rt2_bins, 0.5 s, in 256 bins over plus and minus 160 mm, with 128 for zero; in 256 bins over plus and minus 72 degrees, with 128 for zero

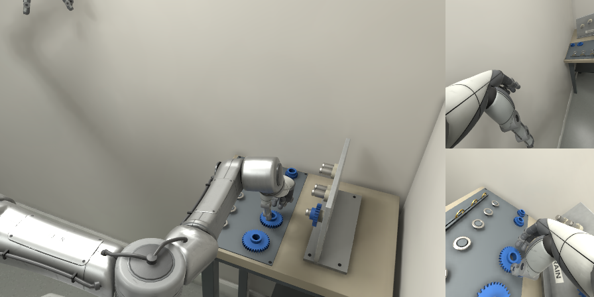R 751 -305 43, 0 0 -100, 89 45 0, 38, tips 14 23 134, 25 77 135, 7 78 135, -11 44 71. L 396 404 451, 0 0 -100, -100 0 0, 104, tips 9 10 133, 25 -112 135, 6 -113 135, -11 -113 131. Base. Camera 280 -862 758, 40 71 -58, 87 -49 0

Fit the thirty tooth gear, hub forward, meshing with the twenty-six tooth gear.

0 127 129 116 128 128 128 195 129 131 128 128 123 128 128 123 128 128 128 128 128 128 128 128 128 128 0 128 128 128 128 128 128 128 128 128 128 128 128 128 128 128
